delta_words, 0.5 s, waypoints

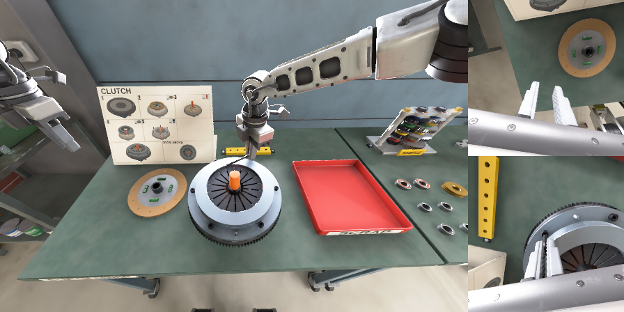R 53 349 357, 0 100 0, 50 0 -86, 5. L -419 258 298, 0 100 0, 94 0 -34, 24. Base. Head 0 45. Camera 490, 0 71 71, 100 0 0

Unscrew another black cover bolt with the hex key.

R down 5 cw 1 close 5 L right 0 ccw 1 B500500500
